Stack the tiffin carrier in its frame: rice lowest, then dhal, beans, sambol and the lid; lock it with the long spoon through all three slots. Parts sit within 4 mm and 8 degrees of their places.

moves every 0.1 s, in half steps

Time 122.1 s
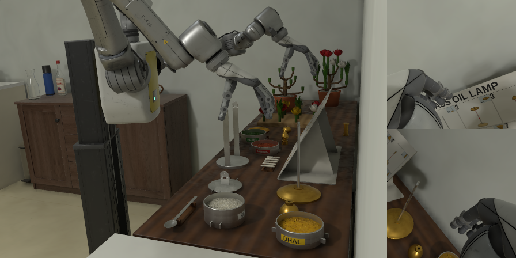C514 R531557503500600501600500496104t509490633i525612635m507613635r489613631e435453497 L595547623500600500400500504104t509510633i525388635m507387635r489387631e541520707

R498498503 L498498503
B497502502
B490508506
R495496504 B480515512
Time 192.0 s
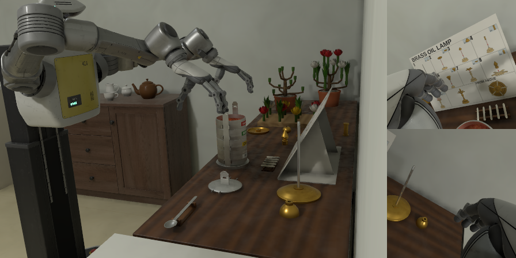C514 R501556524500600500587500450104t507478627i525624628m507624628r489624624e410494481 L529560610502600500401502489104t508521627i525375627m506375628r489375624e491520697

R450488436500472500500 L482522433500468500500t501489506i500510507m500511507r500511507e527502409
R448488435500468500500 L483542428500464500500i500511506m500511506r500511506e523482398
R450488436502468501500 L485544429500464500500t500499500i500511505m500511504r500511503e516466393
R449488438502470501500 L482546433500466500500t500499500i500511503m500511502r500511502e509460393
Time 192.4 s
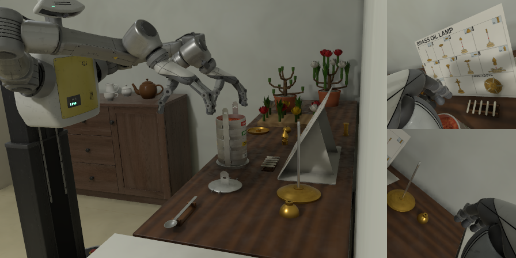C514 R490554510500600500596500472104t507478627i525624628m507624628r489624624e391495471 L526569594501600501407502463104t508513632i525388635m506389635r489389631e496517677

R451486442500470500500 L482544433500466500500t500497501i500510501m500511500r500511500e502458390
R458490452500476500500 L482544433499464502500t501493502i500509500m500511500r500510500e494460386
R470490466500482500500 L485544432499464502500t501490502i500509500m500510500r500510500e490482386
R486494482 L485546432500466500500t502490501i500509500m500510500r500510500e484498389
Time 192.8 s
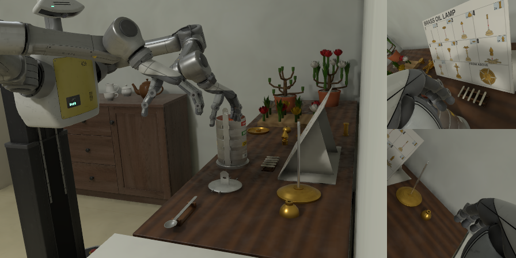C514 R482552500500600500599500488104t507478627i525624628m507624628r489624624e376495467 L522580579500600501420501440086t510504634i525401635m506403635r489403631e495509653

R497496498500498500500 L484546434498466499500t501491500i500510500m500510500r500511500e480510389
L484546434498466499500t501491500i500510500m500511500r500511500e477530396
L484552434498466499500t502491500i500511500m500511500r500511500e473552398
R498498503 L485566442498470499500t502490500i500511500m500511500r500511500e471568407
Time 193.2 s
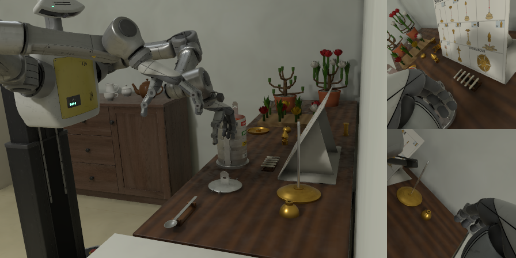C514 R482552500500600500599500488104t507478627i525624628m507624628r489624624e375494466 L519592564500600501439501421061t511493634i525415635m506417635r489417631e490515630

L487576453497476500500t502489500i500511500m500511500r500511500e471570424
L491572471497484500500t502489500i500511500m500506500r500505500
L495560489498492499500t502489500i500505500m500505500r500505500
L497532500t502489500i500505500m500504500
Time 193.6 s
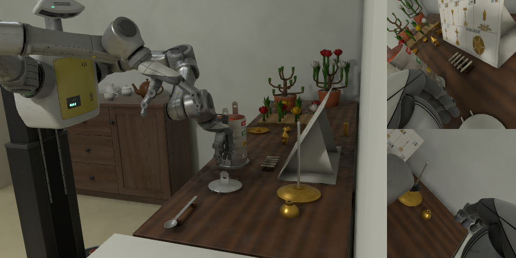C514 R482552500500600500599500488104t507478627i525624628m507624628r489624624e375495466 L517606558500600501448500415037t514479634i525426635m506426635r489426631e485527618

Lt502490500
Lt500491498i499508498m500504499
Lt500501500i500501500m501500500
Lt500500501
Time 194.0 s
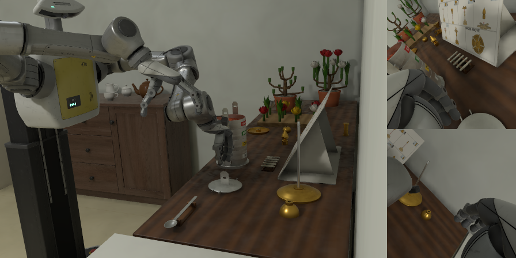C514 R482552500500600500599500488104t507478627i525624628m507624628r489624624e375495466 L517607558500600500447500415026t515472634i525431635m507429635r489427631e485528618

L500498503t500493499i500502500m500502500
R499498504 Lt502476493i499512496m499506498
R501498506 Lt500500501i500498500m500499500
R501498506 Lt499508502
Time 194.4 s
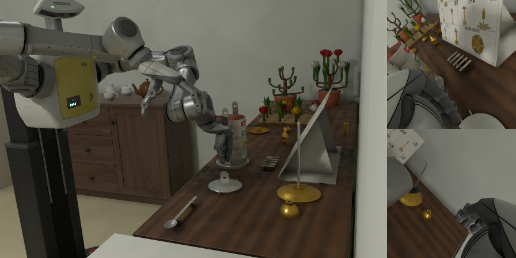C514 R483552500500600500599500488104t507478627i525624628m507624628r489624624e375495466 L518607558500600500447500415014t517462633i524433634m506431634r489427631e485528618

hold
hold
hold
L498514503
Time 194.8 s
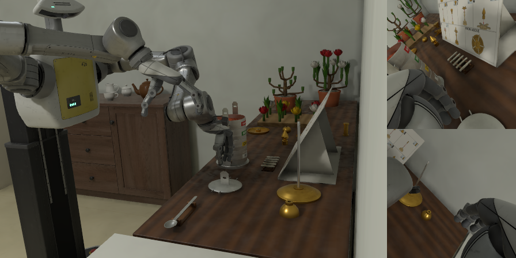C514 R483552500500600500599500488104t507478627i525624628m507624628r489624624e375495467 L518607558500600500447500415026t515470634i525428635m507428635r489427631e485528618

L498532503
L498544503
L499544502
L499534502
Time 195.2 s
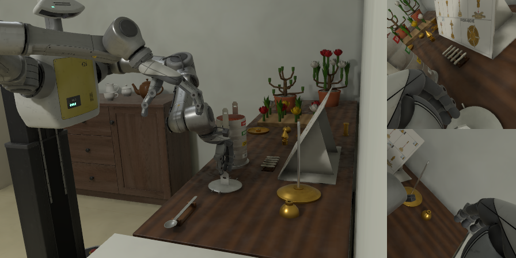C514 R483552500500600500599500488104t507478627i525624628m507624628r489624624e375495467 L518616558500600500447500415026t515470634i525428635m507428635r489427631e484534617

L498524503
L498512503
hold
hold
hold
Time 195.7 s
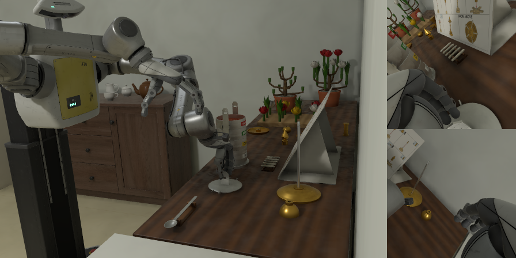C514 R483552500500600500599500488104t507478627i525624628m507624628r489624624e375495467 L518619558500600500447500415026t515470634i525428635m507428635r489427631e483537617

hold
hold
L499498504
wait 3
Lt501492501i502504500m500505500r500494500
hold
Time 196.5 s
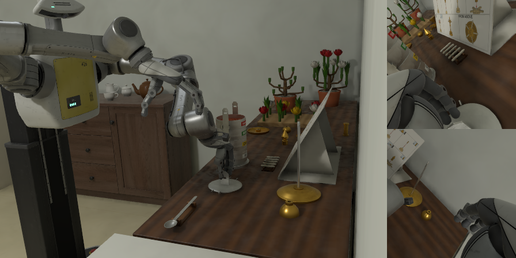C514 R483552500500600500599500488104t507478627i525624628m507624628r489624624e375495467 L518619558500600500447500415024t515469634i525429635m507429635r489426631e483537617

Lt502491500i501504500m500506500r500494500
Lt502488498i499504500m500506499r500493500
Li499504500m500507498r500493500
Li499505500m500507498r500494500
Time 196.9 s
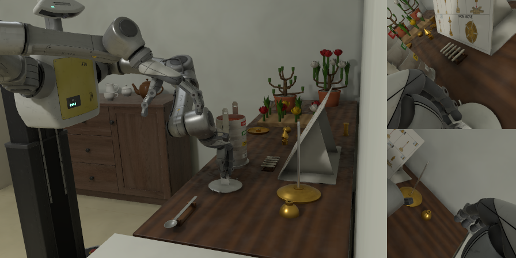C514 R483552500500600500599500488104t507478627i525624628m507624628r489624624e375495467 L518619558500600500447500415004t518456634i526435635m507438634r489417631e483537617

Li499506499m499507498
Lt501496499i499506499m499507498
Lt501493498i499507498m499507497
Li499508497m500508496
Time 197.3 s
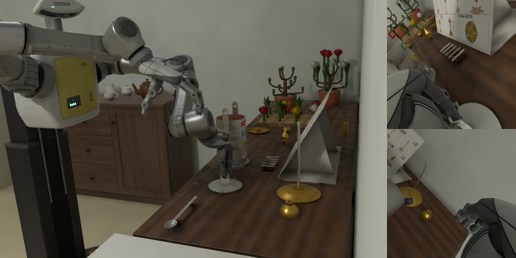C514 R483552500500600500599500488104t507478627i525624628m507624628r489624624e375495467 L518619558500600500447500415000t517456634i525440635m506442634r489414631e483537617

Li499509496m500508495
Lm500508495
L498492503t502491497i498508496m500508495
L498464503e501474498
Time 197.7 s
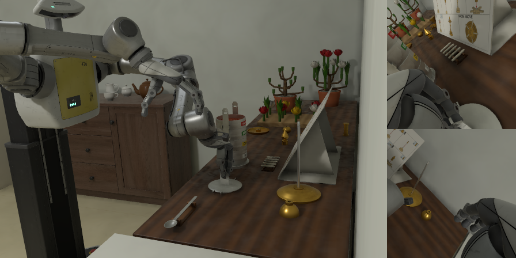C514 R483552500500600500599500488104t507478627i525624628m507624628r489624624e375495467 L518619558500600500447500415000t517457634i525442634m507444632r489414631e483537617

L499432504
L499406504
Re504502501 L499392504e507434508
L500386507e499408504
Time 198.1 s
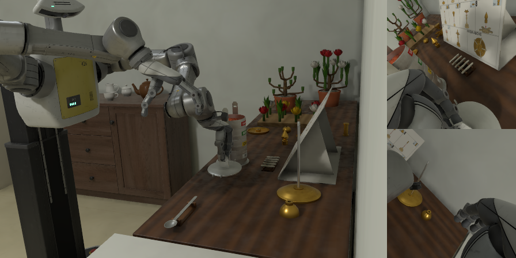C514 R483552500500600500599500488104t507478627i525624628m507624628r489624624e375494467 L518600558501600500447500415000t517458635i524443633m507445632r489414631e486524620

L499388512e490390500
L501388518e485388504
L505388531e485396511
L507394545502498501500e482400524
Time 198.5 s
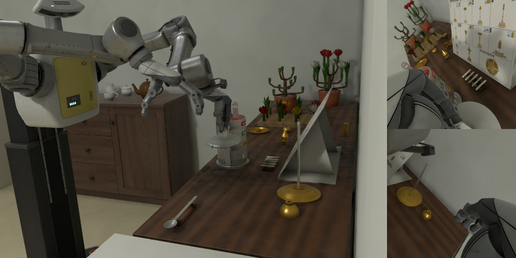C514 R483552500500600500599500488104t507478627i525624628m507624628r489624624e375494467 L518577562501600500447500415000t517458635i524443633m507445632r489414631e483499623

L509402556e487414538
R499496504500500500500 L512412568500496500500e495430554
L514424582500494500500e491430560
L516440593502494501500e490438567
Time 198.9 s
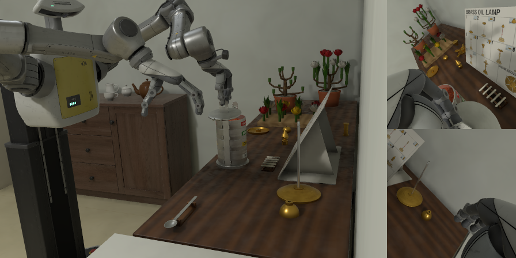C514 R483552500500600500599500488104t507478627i525624628m507624628r489624624e375494467 L521558576501600500450500414000t517458635i524443633m507445632r489414631e481480635

L517452602502494501500e499458576
L518468607502494501500e505474585
L518482610502494501500e506484586
L518494610502494501500e506492586
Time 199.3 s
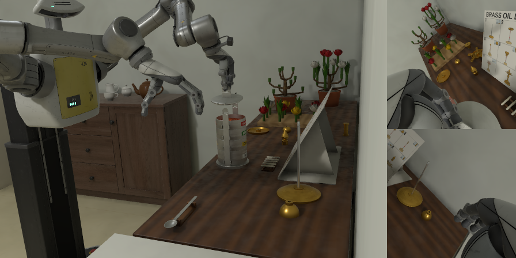C514 R483552500500600500599500488104t507478627i525624628m507624628r489624624e375494467 L525551598500600500453500412000t517458635i524443633m507445632r489414631e481472655

L518502605500496500500e504500580
L512522578500496500500
L507536548
L503528522
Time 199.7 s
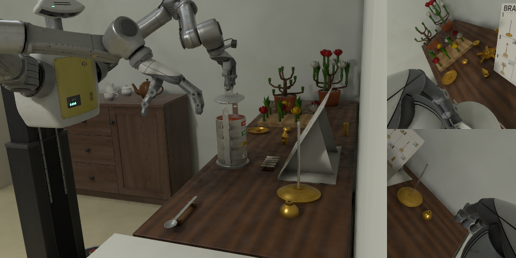C514 R483552501500600500599500488104t507478627i525624628m507624628r489624624e375494467 L528555615500600500456500410000t517458635i524443633m507445631r489414631e482473669

hold
hold
R496498502
hold
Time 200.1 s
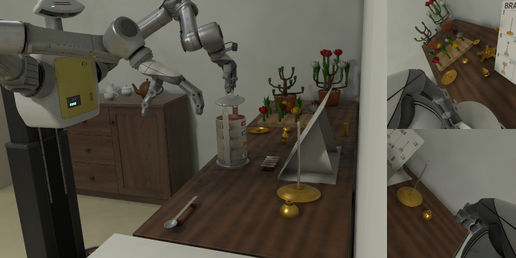C514 R483552500500600500599500488104t507478627i525624628m507624628r489624624e375494467 L529557616500600500456500410000t517458635i524443633m507445631r489414631e483474669

hold
L499498504496500502500
L499496504490500503500
L500496507486502505500
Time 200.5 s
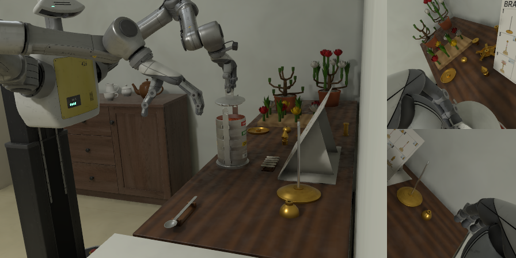C514 R483552500500600500599500488104t507478627i525624628m507624628r489624624e375494467 L529556616499600497456497410000t517458635i524443633m507445631r489414631e482474671

L498498509485502504500
L500508507490500503500
L499516504494500501500
L499520502
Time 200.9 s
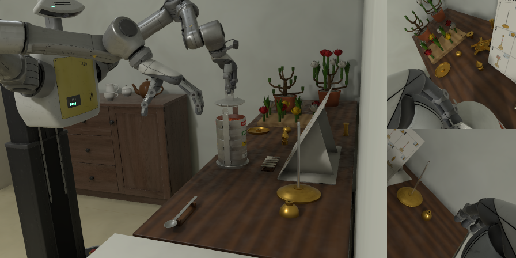C514 R483552501500600500599500488104t507478627i525624628m507624628r489624624e375494467 L529558617497599489455489411000t517458635i524443633m507445631r489414631e483476676

L499520502
L498512503
L498502503
hold
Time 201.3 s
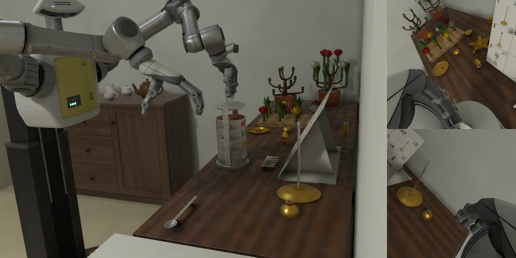C514 R483552500500600500599500488104t507478627i525624628m507624628r489624624e375494467 L529561617497599489455489411000t517458635i524443633m507445631r489414631e484477676

hold
L499514502497500500500
L500530500
L499536502
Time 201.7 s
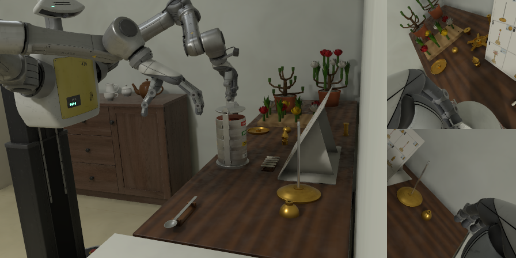C514 R483552500500600500599500488104t507478627i525624628m507624628r489624624e375494467 L529566616496599488455488411000t517458635i524443633m507445631r489414631e485479676

L499536502e510516490
L499530502e508514489
L496522502e508514493
L496512502e505510496
